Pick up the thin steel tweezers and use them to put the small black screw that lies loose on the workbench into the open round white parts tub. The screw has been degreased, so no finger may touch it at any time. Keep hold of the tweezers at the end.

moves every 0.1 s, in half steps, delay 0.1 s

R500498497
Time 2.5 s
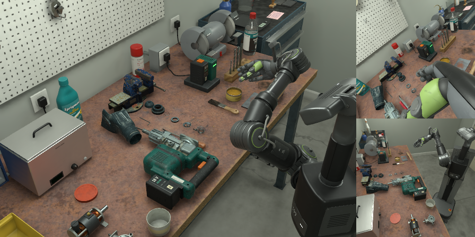C537 R552680555412548494509528596083t516498613i525600610m507602614r489602610l471598591e548687478

Rt506503501i500503499m500501500
Rt532522500i501508497m500508498r500503499
Rt551547488i502521488m499521491r498513494l497504498
Rt547568470i503527481m499527486r496521487l494508495
Rt516576457i503524481m498526484r494526481l490513489
Rt491557465i502515486r495519484l490513487
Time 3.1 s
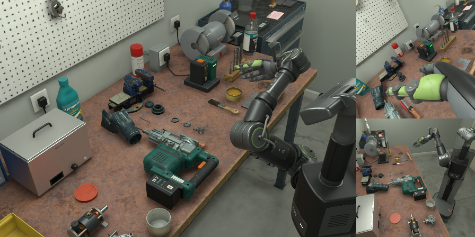C537 R552680555412548494509528596060t572548598i527622597m506624605r486615603l467602588e548687478

Rt482532480i501503497m499509493l494506493
Rt489510495i501500500r498503496
Rt494499505i501492508m500478513r500493506l499500499
Rt491491512i501484513m500432511r502453517l501480511
Rt484485515i501478515m501413479r505420496l509447506
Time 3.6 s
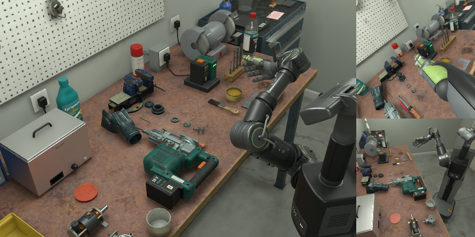C537 R552680555412548494509528596021t557589574i529627593m505626604r482626594l460609582e548687478

Rt478483512i501485510m501433456r506424464l513434481
Rt483490506i501491505r503456451l511453463
Rt491494502i500494503r500489466l506481467
Rt496496502r501500487l503498485
Rt498498501m500500495r500500496l501500496
